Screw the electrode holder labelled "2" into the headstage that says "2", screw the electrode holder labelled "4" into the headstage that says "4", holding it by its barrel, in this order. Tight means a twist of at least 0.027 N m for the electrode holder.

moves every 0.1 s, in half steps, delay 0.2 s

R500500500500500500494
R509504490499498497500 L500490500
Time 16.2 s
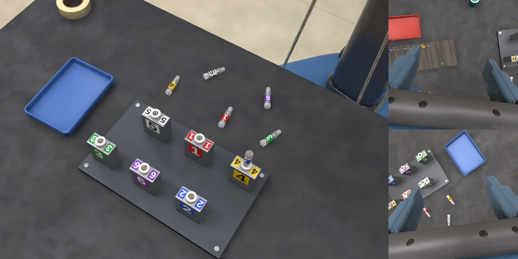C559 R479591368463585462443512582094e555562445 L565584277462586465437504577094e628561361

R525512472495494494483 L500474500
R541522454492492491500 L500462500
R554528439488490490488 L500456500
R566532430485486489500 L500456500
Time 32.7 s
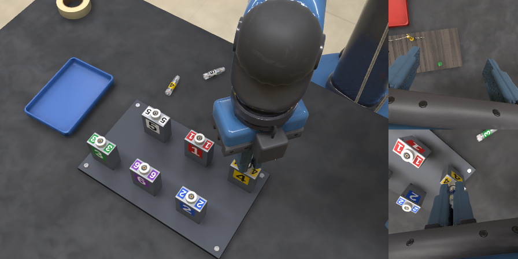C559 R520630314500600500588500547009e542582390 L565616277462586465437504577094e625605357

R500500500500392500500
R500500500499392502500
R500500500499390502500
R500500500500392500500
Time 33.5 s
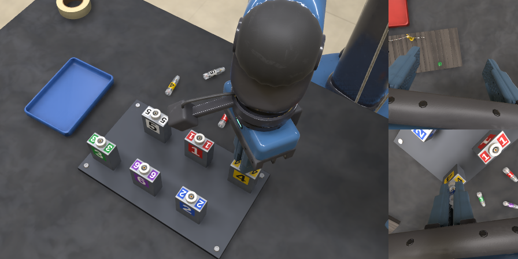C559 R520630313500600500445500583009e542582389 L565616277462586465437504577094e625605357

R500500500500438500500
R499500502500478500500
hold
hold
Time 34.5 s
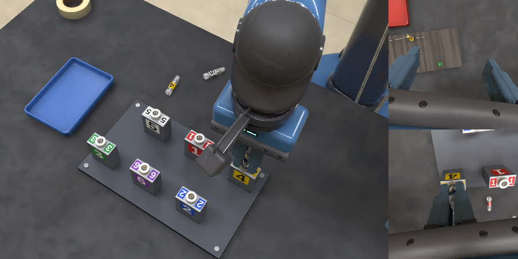C559 R520630314500600500412500548018e542582390 L565617277462586465437504577094e625605357

R503498499499508502500
R502500501499548502500
R500500500500588500500
R500500500500604500500
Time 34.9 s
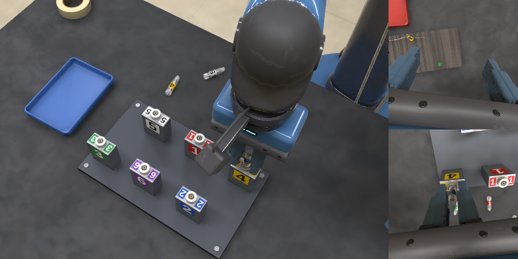C559 R520630313500600500416500554018e542582390 L565617277462586465437504577094e625605357

R500500500500608500500
R500500500500608500500
R500498500500608500500
R500498500500610500500
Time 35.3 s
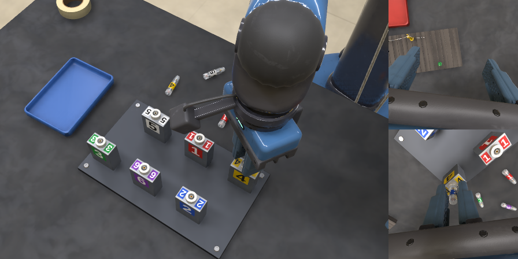C559 R520630313500600500480500598018e542582389 L565616277462586465437504577094e625605357

R500500500500608500500
R499500502500608500500
R499500502500608500500
R500500500500608500500
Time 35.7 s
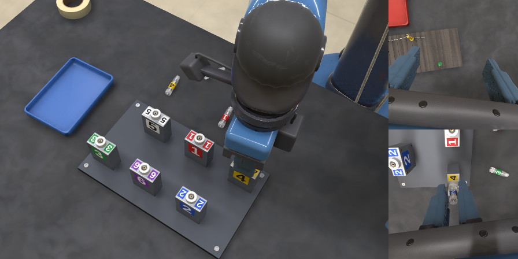C559 R520630313500600500558500581018e542582389 L565616277462586465437504577094e625605357

R500500500500608500500
R502498501500610500500
R502500501500610500500
R500500500500608500500
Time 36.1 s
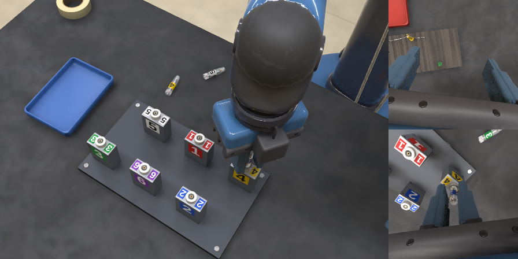C559 R520630313500600500599500511018e542582389 L565617277462586465437504577094e625605357

R500500500500608500500
R500500500500608500500
R500500500500608500500
R500498500500608500500
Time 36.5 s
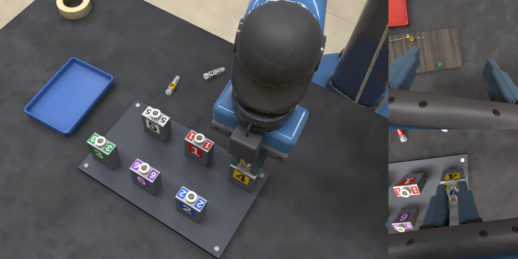C559 R520630313500600500575500434018e542582389 L565616277462586465437504577094e625605357

R500498500500608500500
R499500502500608500500
R499500502500608500500
R500500500500608500500
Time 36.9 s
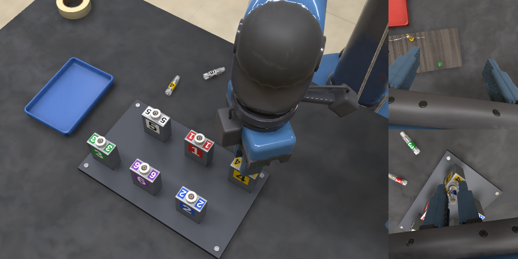C559 R520630313500600500502500400018e542582389 L565617277462586465437504577094e625605357

R500500500500608500500
R502500501499608502500
R502498501499610502500
R500498500500608500500
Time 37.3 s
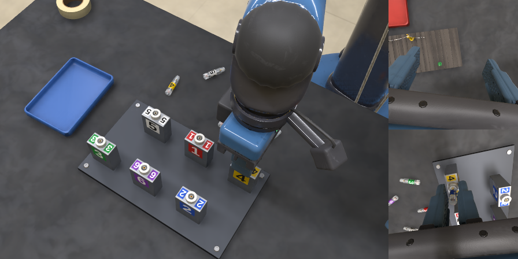C559 R519630314500600500428500431018e542582390 L565617277462586465437504577094e625605357

R500500500500600500500
R500500500500562500500
R500500500500522500500
hold
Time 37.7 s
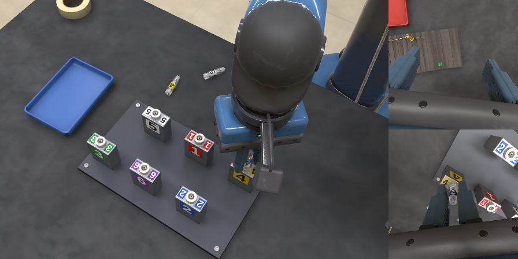C559 R520630313500600500400500500018e542582389 L565616277462586465437504577094e625605357

R500500500500500500489
hold
hold
hold
hold
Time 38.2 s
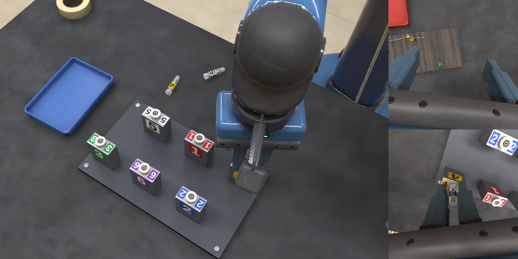C559 R520630313500600500400500504018e542581389 L565616277462586465437504577094e625605357

hold
R499498502498492499500
R499498502498454499497
R499498502500412500500
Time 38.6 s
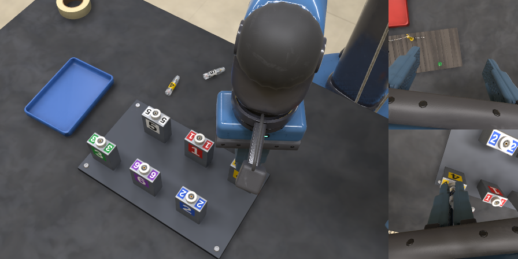C559 R520630313500600500400500502009e542582390 L565617277462586465437504577094e625605357

R500498500500394500500
R500498500500392500500
R499498502500392500500
R499498502500392500500
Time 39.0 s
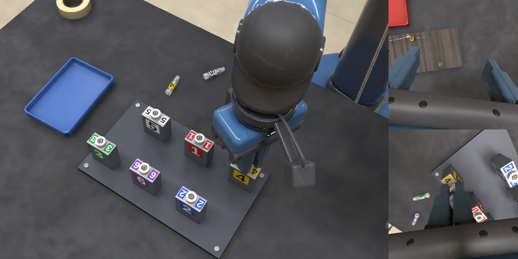C559 R520630313500600500425500434009e542582390 L565616277462586465437504577094e625605357

R499498502500392500500
R499498502500392500500
R500498500500390500500
R500498500500390500500
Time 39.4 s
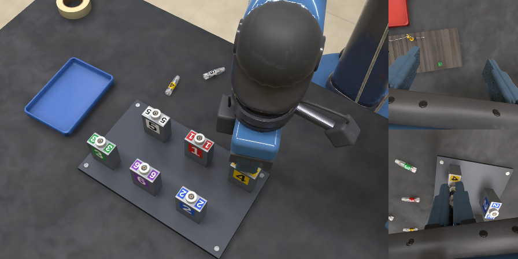C559 R520630313500600500498500400009e542582390 L565617277462586465437504577094e625605357

R500498500500392500500
R500498500500392500500
R500498500500392500500
R500498500500392500500
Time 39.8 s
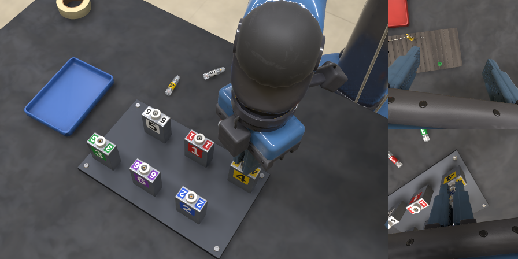C559 R520630313500600500573500431009e542582390 L565616277462586465437504577094e625605357

R500498500500392500500
R500498500500392500500
R500498500500392500500
R500498500500390500500
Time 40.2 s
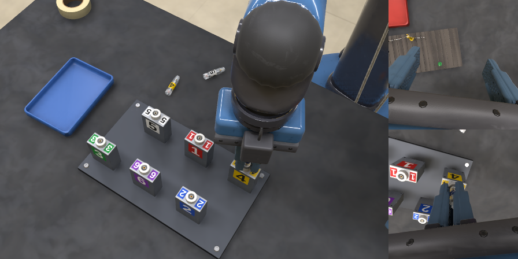C559 R520630314500600500600500507009e542582389 L565617277462586465437504577094e625605357

R500498500500390500500
R500498500498392499500
R500498500498392499500
R500498500500392500500
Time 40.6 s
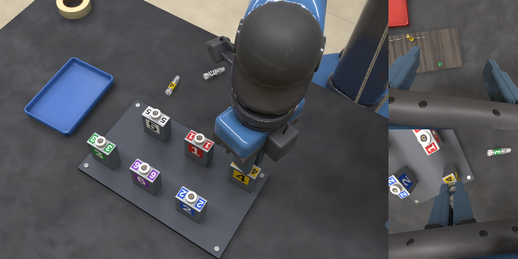C559 R520630313500600500562500579009e542582390 L565617277462586465437504577094e625605357

R500498500499392502500
R500498500500392500500
R500498500500392500500
R500498500500392500500
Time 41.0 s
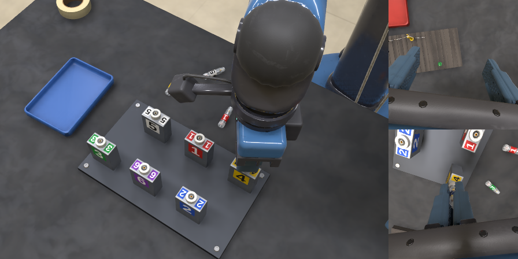C559 R520630313500600500483500599009e542582389 L565617277462586465437504577094e625605357

R500498500500390500500
R500498500500398500500
R500498500500438500500
hold
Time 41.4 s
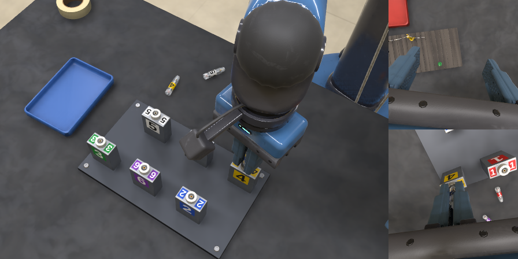C559 R520630313500600500417500556009e542582389 L565617277462586465437504577094e625605357

hold
R499498502500500500500
hold
hold
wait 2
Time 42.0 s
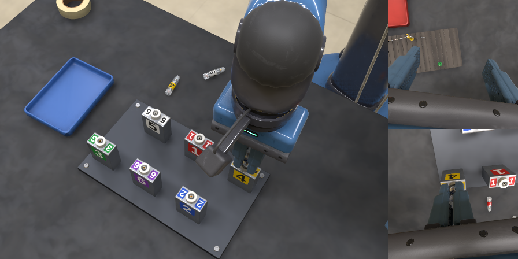C559 R520630313500600500412500548009e542582389 L565617277462586465437504577094e625605357

R500498500500500500509
hold
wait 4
R501500503500524500500
R501500503500570500500
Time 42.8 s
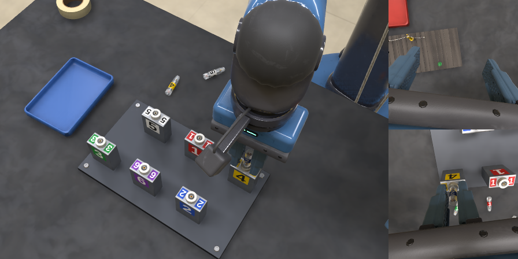C559 R519630313500600500412500548018e542582389 L565617277462586465437504577094e625605357

R500500500500600500500
R500500500500606500500
R500500500500608500500
R500500500500608500500
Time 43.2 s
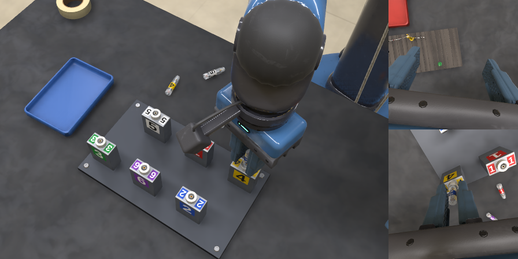C559 R520630313500600500451500587018e542582390 L565617277462586465437504577094e625605357

R500498500500608500500
R500498500500608500500
R502500501500608500500
R502500501500610500500
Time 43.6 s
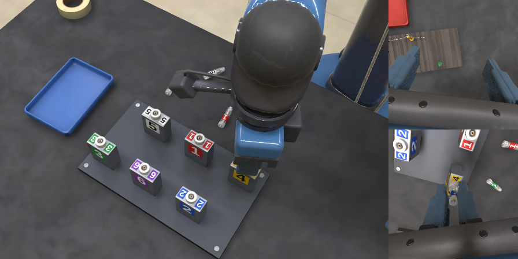C559 R520630313500600500531500595018e542582390 L565617277462586465437504577094e625605357

R499500502500608500500
R499500502500608500500
R500500500500608500500
R500500500500608500500
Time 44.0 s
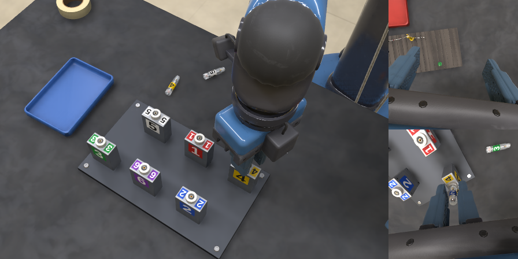C559 R520630314500600500591500541018e542582390 L565617277462586465437504577094e625605357

R500498500500610500500
R500498500500608500500
R500500500500608500500
R500500500500608500500
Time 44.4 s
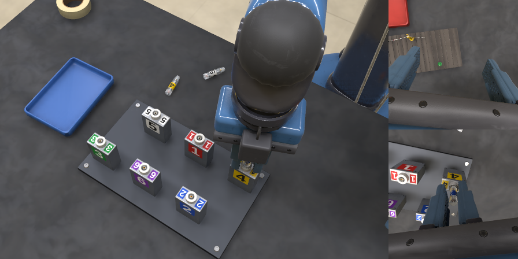C559 R520630313500600500592500460018e542582390 L565617277462586465437504577094e625605357

R500500500498608499500
R500500500498608499500
R501500503500608500500
R502498501500608500500
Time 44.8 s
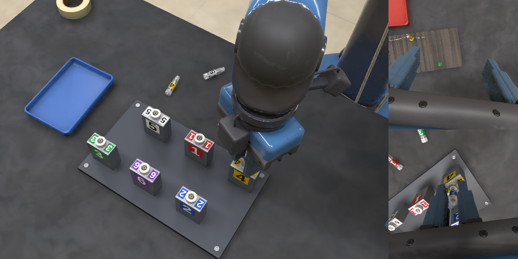C559 R520630313500600500533500405018e542582390 L565617277462586465437504577094e625605357

R500500500500608500500
R500500500500610500500
R500500500500610500500
R500498500498608499500
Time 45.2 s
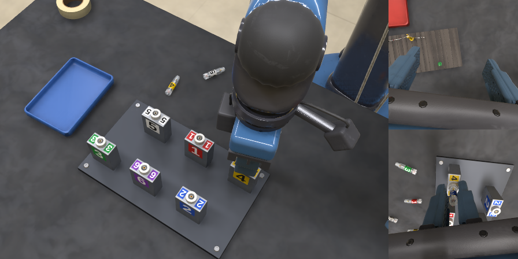C559 R520630313500600500452500412018e542582389 L565616277462586465437504577094e625605357

R500498500498608499500
R499500502500608500500
R500500500500584500500
R500500500500540500500
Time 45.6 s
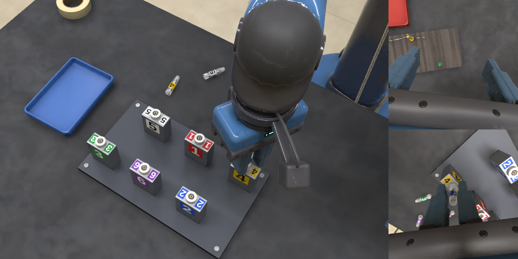C559 R520630313500600500403500477018e542582390 L565616277462586465437504577094e625605357

hold
hold
R500498500500498500489
hold
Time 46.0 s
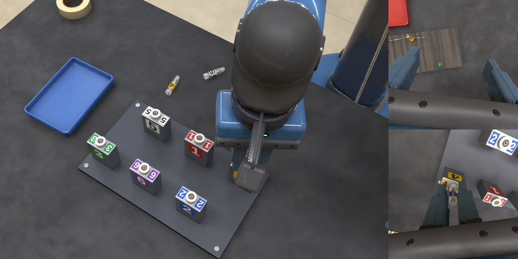C559 R520630313500600500400500504018e542582390 L565617277462586465437504577094e625605357

hold
R499500502
hold
R499500502500500500497
hold
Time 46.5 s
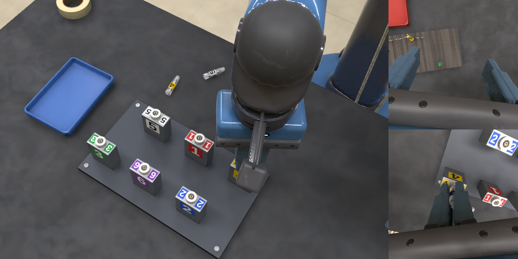C559 R520630313500600500400500504009e542582390 L565617277462586465437504577094e625605357

hold
R500500500500454500500
R500500500500408500500
R499500502500392500500
R499500502500392500500
R499500502502392501500
